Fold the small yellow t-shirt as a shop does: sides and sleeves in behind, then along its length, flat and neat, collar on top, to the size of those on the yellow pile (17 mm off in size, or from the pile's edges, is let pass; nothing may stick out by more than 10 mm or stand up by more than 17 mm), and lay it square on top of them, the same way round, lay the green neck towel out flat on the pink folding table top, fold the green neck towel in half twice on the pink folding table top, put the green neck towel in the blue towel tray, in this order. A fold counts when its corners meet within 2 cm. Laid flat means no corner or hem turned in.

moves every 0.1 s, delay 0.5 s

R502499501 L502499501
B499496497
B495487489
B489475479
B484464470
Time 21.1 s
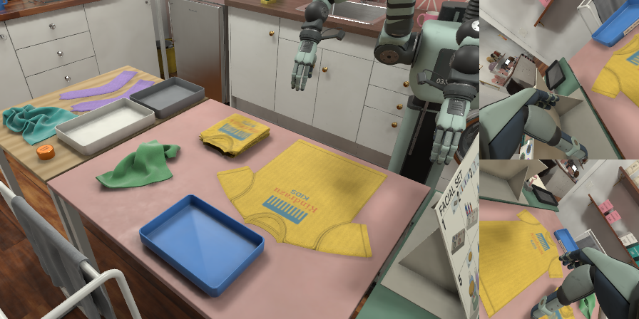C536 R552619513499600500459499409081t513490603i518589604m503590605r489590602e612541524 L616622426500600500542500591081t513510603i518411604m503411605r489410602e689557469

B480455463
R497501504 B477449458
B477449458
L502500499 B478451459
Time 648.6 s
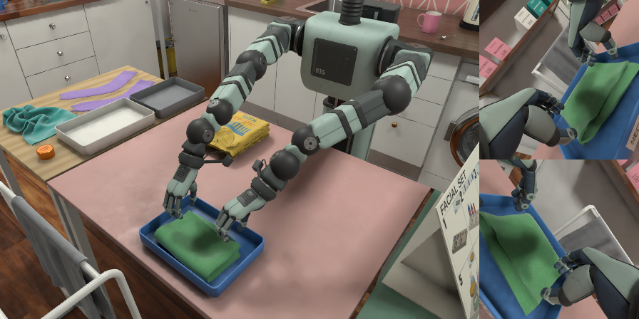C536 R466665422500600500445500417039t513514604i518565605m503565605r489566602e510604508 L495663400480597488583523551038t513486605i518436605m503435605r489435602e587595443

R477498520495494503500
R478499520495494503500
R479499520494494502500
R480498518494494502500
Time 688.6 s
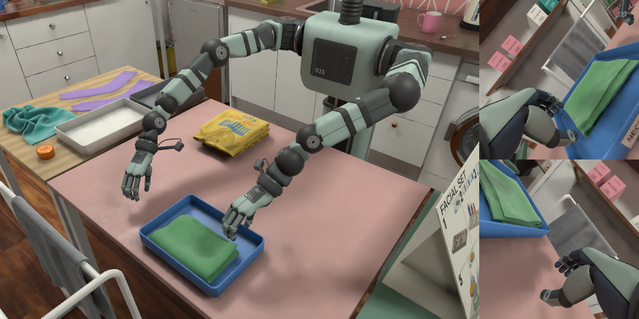C536 R431674447492597477467476409044t512511604i518568605m503568605r489569602e483603531 L499662401476595481575530559044t512489604i518432605m503432605r489432602e591593441

hold
hold
R503498501
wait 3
R506494499r500499500
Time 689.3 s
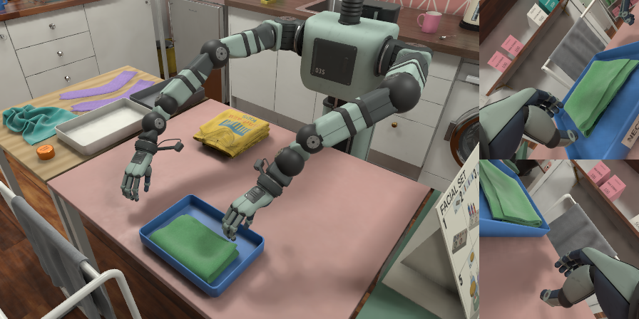C536 R431673447492597477467476409044t512511604i518568605m503568605r489569602e483604531 L499662401476595481575530559044t512489604i518432605m503432605r489432602e591593441

R511489496500501500500t501500500i500499500m500499500
R514485494500502501500
R516485493500502500500t500501500r500499500
R517485492500503500500t500505500i500498500r500499500
R517487492500503500500t500501500i500499500m500499500
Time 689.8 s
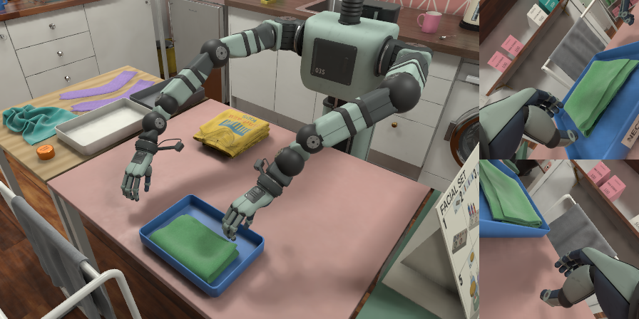C536 R431673446492597477467476409044t512511604i518568605m503568605r489569602e483602531 L499662401476595481575530559044t512489604i518432605m503432605r489432602e591593441

R519490491500503500500t500503500i500498500r500499500
R521493489501504500500t500504500i500497500m500498500r500498500
R523496488500505500500t500501500i500499500m500499500
R527498486500505501500i500499500m500499500
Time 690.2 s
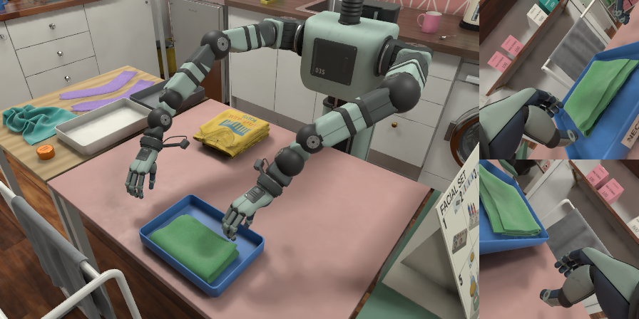C536 R437668443491597477464475410043t513511604i518567605m503567605r489568602e485593529 L499662401476595481575530559044t512489604i518432605m503432605r489432602e591593441

R530500484500506501500m500499500r500499500
R532501483500507500500r500499500
R532502483500507500500t500503500i500498500
R530503484500506500500t500501500i500499500m500499500r500499500
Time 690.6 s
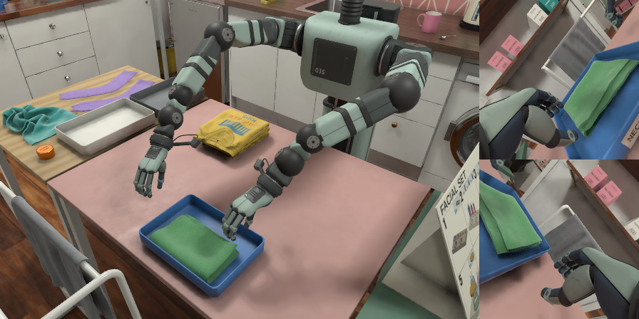C536 R445664438490597478459476412037t513515604i518564605m503566605r489566602e489587526 L499662401476595481575530559044t512489604i518432605m503432605r489432602e591593441

R525505487500504501500t500500501
R519506491500502501500t500498500i500501500
R513509494t500499500
R511512495499501500500
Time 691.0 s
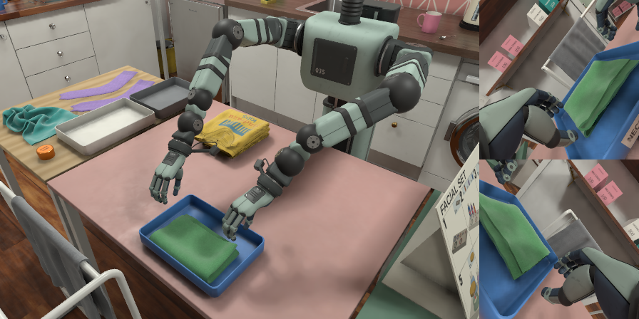C536 R456664432488597479452475416037t512515604i518564605m503565605r489565602e494586520 L499662401476595481575530559044t512489604i518432605m503432605r489432602e591593441

R508513497
R505513499498500501500
R502512501496499503500e497515500
R501511503495500504500
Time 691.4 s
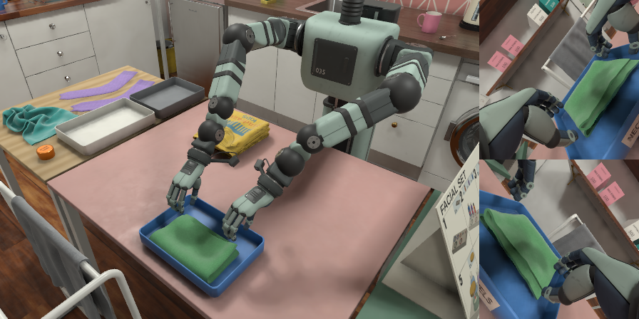C536 R467667425486597479447475419036t512515605i518563605m503564605r489564602e502589513 L499662400476595481575530559044t512489604i518432605m503432605r489432602e591593441

R501509503495500503500
R501506502496500502500t500502500i500499500m500499500r500498500
R500503501t500504500i500498500r500495500
R500501500t500505499r500495500
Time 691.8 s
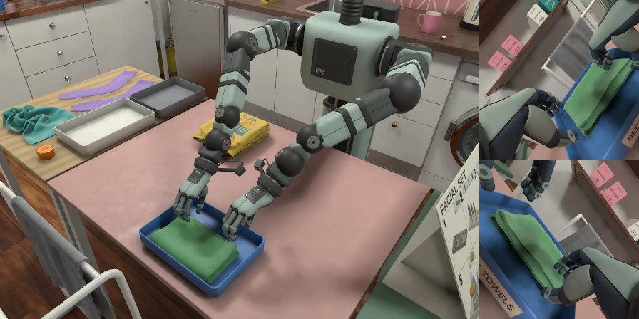C536 R470673424485596477447473420037t512515605i518564605m503564605r489564602e503594512 L499662400476595481575530559044t512489604i518432605m503432605r489432602e591593441

R499500500t500502500i500498500m500498500r500498500
R499500500t500502500m500499500r500498500
Rt500503500i500498500m500499500r500497500
Rt500499500i500501500m500501500r500501500
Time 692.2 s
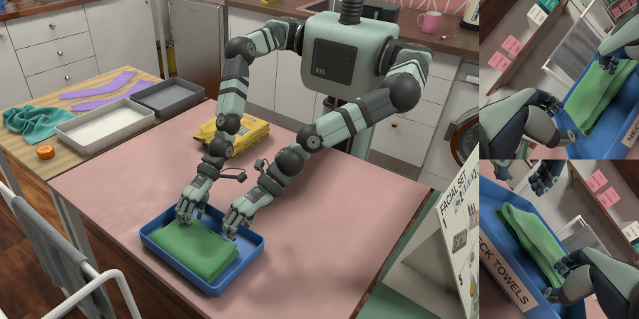C536 R470677424481594471448466422036t512515605i518564605m503564605r489564602e502596512 L499662401476595481575530559044t512489604i518432605m503432605r489432602e591593441

R501499502t500499500i500499500m500499500
R502499503
R502499503m500498500
R502500504
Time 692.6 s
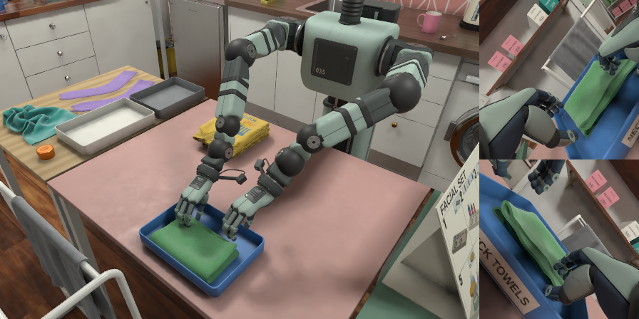C536 R469677423481594471448465422030t513519604i518561605m503562605r489560602e502597512 L499662400476595481575531559044t512489604i518432605m503432605r489432602e591593441

R503500504i500498500
R503499504m500498500
R503499504
R502500504m500498501
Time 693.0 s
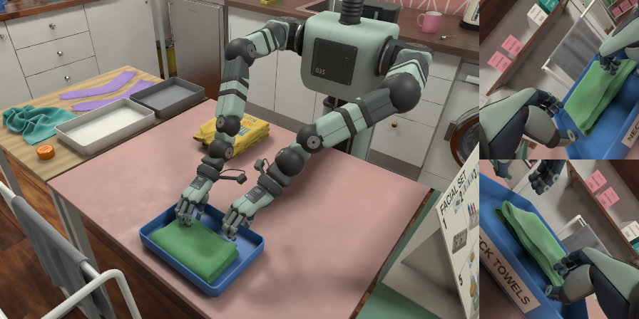C536 R470677424481594471448465422030t512519604i518561605m503561605r489561602e502596512 L499662400476595481575530559044t512489604i518432605m503432605r489432602e591593441

R502500503
hold
Rm500499500
hold
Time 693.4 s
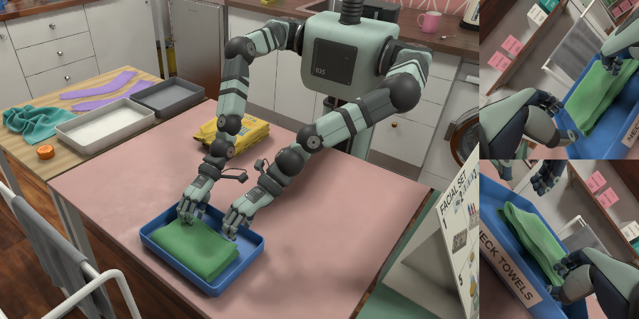C536 R471677425481594471448465422029t512519604i518560605m504560605r489561602e502596512 L499662401476595481575530559044t512489604i518432605m503432605r489432602e591593441

Rm500500499
R500499501499500501500
Rt500499500
R500499501499500501500m499501499
R499499500i499500500r500501500
R499498500499500501500i500501500
Rt500499500m500502500
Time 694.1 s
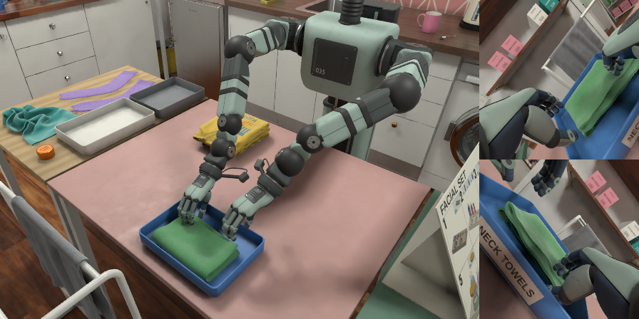C536 R471677425481594471448465422029t512519604i518560605m504560606r489561602e502595513 L499662400476595481575530559044t512489604i518432605m503432605r489432602e591593441

R500497500499500500500
R499495499499500500500i500501500m501501501
R499494500
R499494500
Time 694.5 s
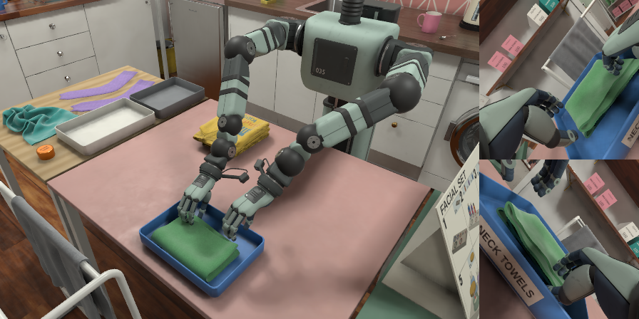C536 R471677425480593470448463423030t512518604i517560605m503560604r489561602e502595513 L499662400476595481575531559044t512489604i518432605m503432605r489432602e591593441

R499494499501500499500
R499493499502500498500t500501500r500499500
R499494499502500499500m500499500r500499500
R499495499502500499500
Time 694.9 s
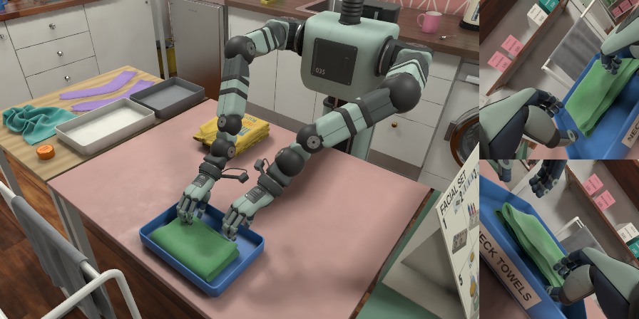C536 R470676424479593469449462423032t512517604i518561605m503562605r489562602e502595513 L499662400476595481575530559044t512489604i518432605m503432605r489432602e591593441

R499495500i500499500
R499495500501500499500t500501500m500499500
R499496500t501504500i500498500r500496500
R500496500t500501500i500499500m500499500r500499500
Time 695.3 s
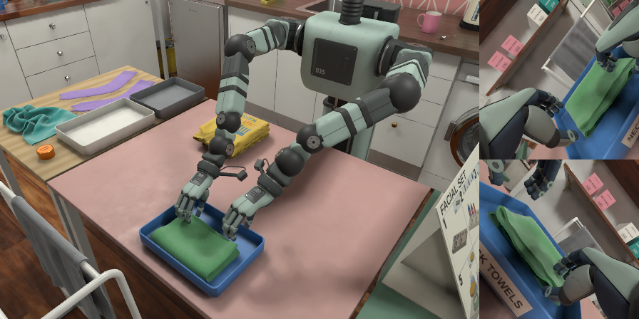C536 R470674423481594470448465422032t512517604i518561605m504562605r489561602e502594513 L499662401476595481575530559044t512489604i518432605m503432605r489432602e591593441

R500496500t500503500i500498500m500499500r500497500
R500497500t500499500i500499500r500501500
Rr500501500
hold
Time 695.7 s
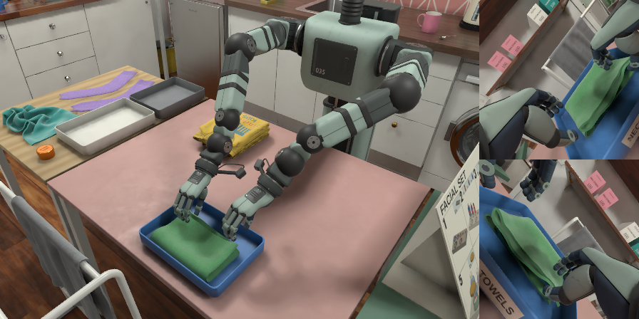C536 R469672423482594473447467421030t512518604i517561605m504561605r489561602e502593513 L499662400476595481575530559044t512489604i518432605m503432605r489432602e591593441

Ri500501500
hold
hold
hold
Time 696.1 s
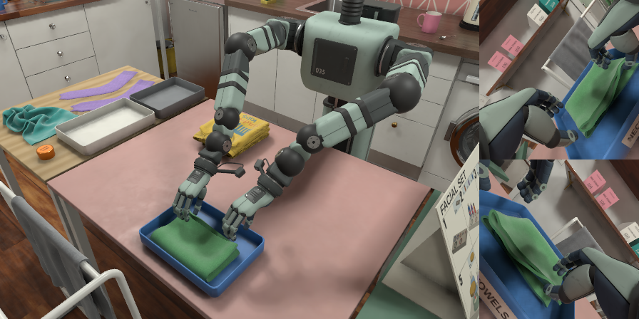C536 R469671422482594473447467421026t513521604i517559605m504560605r489558602e502593513 L499662400476595481575530559044t512489604i518432605m503432605r489432602e591593441

R500499502
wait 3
L499502501499499501500i500501500m500501500r500501500
L497504501499498502500t500499500i500502500m500502500r500502500
L496506501498497502500t501495500m500501500
R500499501 L496506501498497502500t500498500i500501500m500501500
L497507500498498503500t500497500i500501500m500501500
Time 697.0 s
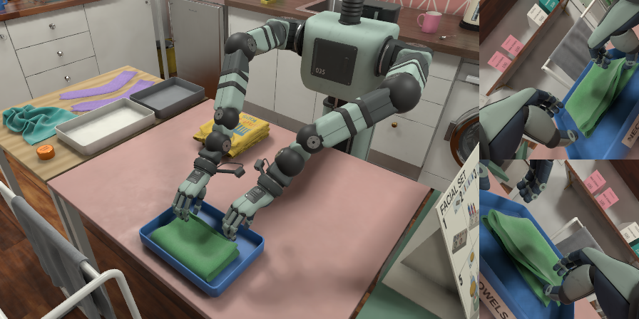C536 R469671422482594473448467421028t513519604i517560605m504560605r489560602e502593513 L499662400476595481575530559044t512489604i518432605m503432605r489432602e591593441

L498508501498499503500t500501500
L499509501497499503500
L500510502497499503500
L501511502497500503500
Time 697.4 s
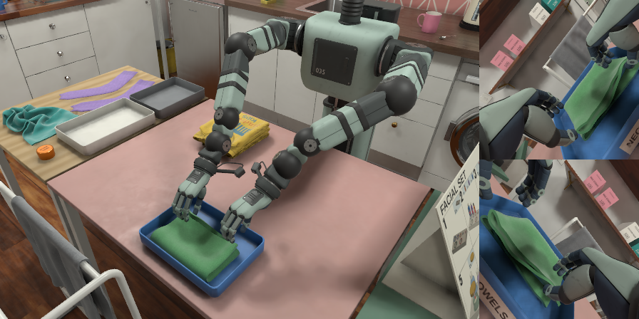C536 R468671422482594473447467422028t513519604i517560605m504560605r489560602e502593513 L497665400474594478572534561040t513486604i518434605m503433605r489434602e589596441

L501511501497500504500i500499500
L501509501497500503500
L501504501497500503500t500498500i500501500m500502500r500502500
L500501500t500496500i500502500m500501500
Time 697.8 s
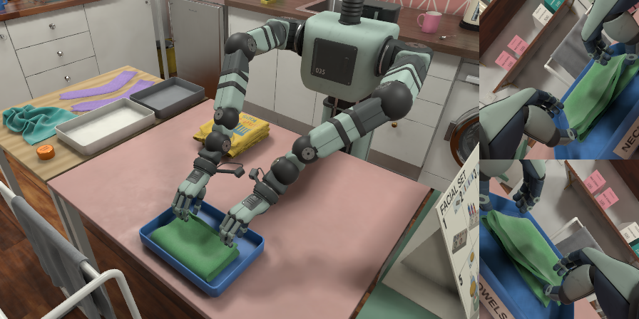C536 R468671422482594473447467421028t513519604i517560605m504560605r489560602e502593513 L496669400471592475569539561040t512487604i518435605m503434605r489434602e589599442

L499500498499500502500t500499500i500501500m500501500
L498499497r500502500
L498498497t500497500i500502500m500502500r500506500
L498497498500501499500t500499500i500501500m500501500r500501500
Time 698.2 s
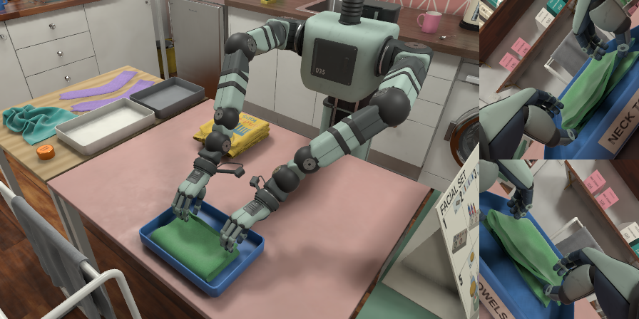C536 R468671422482594473448467421028t513519604i517560605m504560605r489560602e502593513 L496673400466589470567545559040t512487604i518434605m503435605r489434602e589603442

L499496498t500496500i500504500m500504500r500503500
L499495498500501499500t500498500i500501500m500501500r500503500
L499494498501501499500t500496500i500502500m500501500
L499495498t500499500i500502500m500502500r500501500
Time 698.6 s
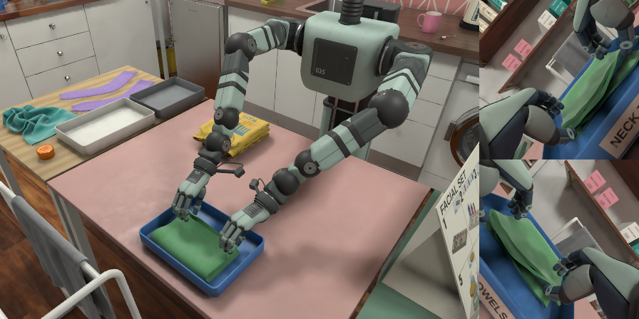C536 R469671422482594473448467421028t513519604i517560605m504560605r489560602e502593513 L495673399465588469566547558037t512485604i518435605m503436605r489436602e588604442

L499495498500501500500t500499500i500501500m500501500r500501500
L499496498t500497500i500502500m500502500r500503500
L499496498500501500500t500499500i500502500m500502500r501500500
L500496499t500497500i500501500m500501500r500502500
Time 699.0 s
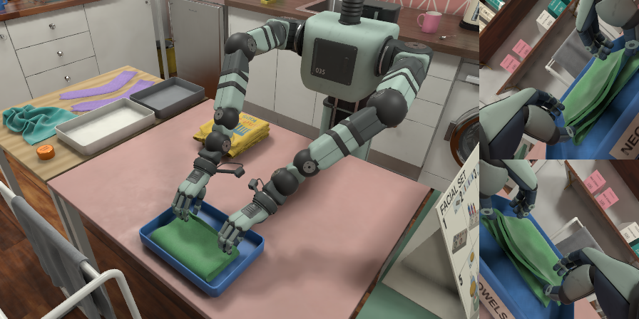C536 R469671422482594473448467421028t513519604i517560605m504560605r489560602e502593513 L494672397466589470568546557031t513482604i518438605m503438605r489440602e587604442

L500496499t500496499i500502500m500502500r500503500
Lt500499500i500499500m500501500r500499500
Lt500501500i500501500
hold
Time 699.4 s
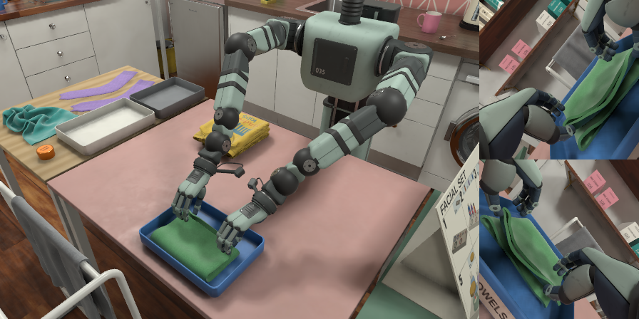C536 R468671422482594473448467421028t513519604i517560605m504560605r489560602e502593513 L493670396465589471569545557027t513480604i518440605m503440605r490443602e587603443

Lt500502500
Rt500501500r500499500
R501499502499500501500i500499500r500500499
R501499503497500502500i500498500m500499500r500499500 L501499501499501502500t500499500m500501500
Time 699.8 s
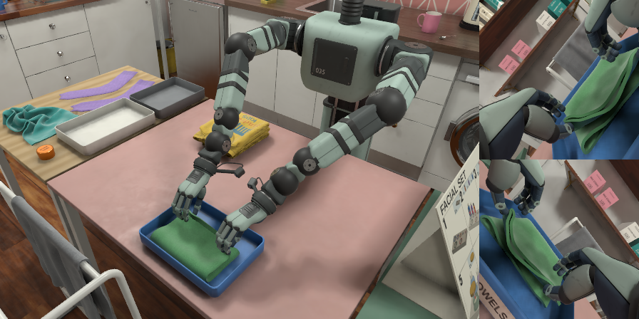C536 R468671422482594473448467421028t513519604i517560605m504560605r489560602e502593513 L493669395465589472569545557024t513478604i518441605m503442605r490443602e587603443

R501499503496500503500t500503500r500496500 L502499501498501503500t500496500i500501500r500504500
R501499502495500504500t500501500m500499500r500499500 L502499502498501502500t500499500r500501500
R501499502495500504500t500502500i500499500r500497500 L502499502498501502500t500499500r500503500
R501500503495500503500t500506499i500496499m500498499r500496500 L501499501498501503500t500495499i500503500m500502500r500504500
R501500502494500503500t500502500i500498500m500497500r500499500 L501500501498501503500t500499500i500502500r500501500
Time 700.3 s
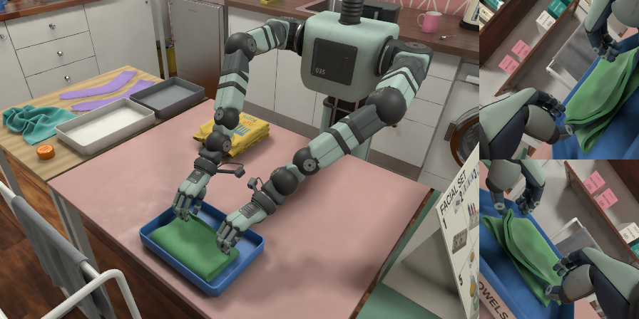C536 R469671423481594471448465422027t513520604i517559605m504559605r489559602e502593513 L493669395464589471569546556025t513480604i518442605m503442605r490442602e587603443

R501500502495500503500t500502500m500499500r500497500 L502499501498501502500t500498500i500501500m500501500r500502500
R501500502496500503500t500499501r500499500 L502499501498501502500t500495499i500503499m500502499r500503500
R501499502496500503500t500502500i500497500m500497500r500498500 L501499501498501502500t500499500i500502500m500503500r500502500
R501500502496500502500t500503500i500496500m500495500r500498500 L501499501498501502500t500501500i500499500m500501500r500502500
